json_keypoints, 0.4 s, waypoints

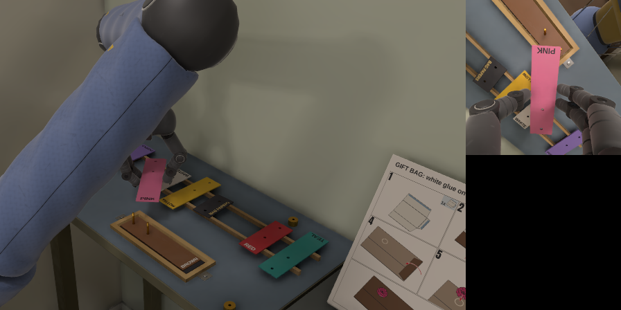R 551 65 77, 2 0 -100, -86 51 -1, 46, tips 0 -35 177, 15 34 178, -15 34 178. Base. Camera 90 -1007 775, 46 74 -48, 86 -51 4
{"arm": {"points": [548.8, 64.6, 197.2, 578.9, 47.9, 77.6, 522.2, 81.5, 76.8], "thumb": [0.0, -34.6, 176.5], "index": [15.2, 33.7, 177.7], "middle": [-15.2, 33.9, 178.2]}, "base": [0.0, 0.0, 0.000]}

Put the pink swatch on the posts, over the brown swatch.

{"arm": {"points": [521.7, -11.7, 196.8, 553.9, -15.6, 77.0, 491.3, -10.1, 76.5], "thumb": [0.0, -32.9, 176.1], "index": [15.2, 32.6, 177.4], "middle": [-15.2, 33.3, 178.4]}}
